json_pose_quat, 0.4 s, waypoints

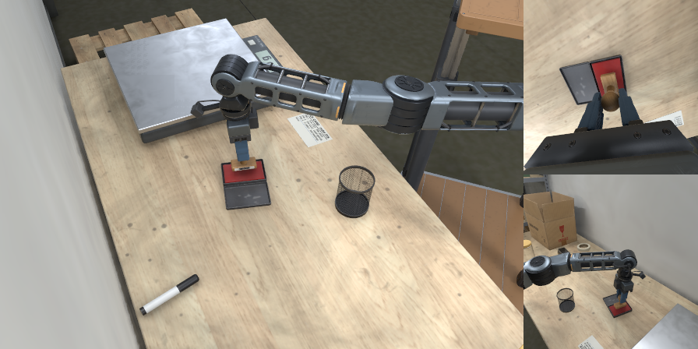R 564 -688 90, -4 7 -100, -89 -46 0, 30. Camera 1348 -342 954, -63 -24 -74, -35 94 0
{"arm": {"position": [0.564, -0.688, 0.090], "rotation": [0.020, -0.855, 0.518, 0.033], "gripper": 0.030}}

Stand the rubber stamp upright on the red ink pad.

{"arm": {"position": [0.565, -0.688, 0.076], "rotation": [0.014, -0.856, 0.515, 0.027], "gripper": 0.025}}
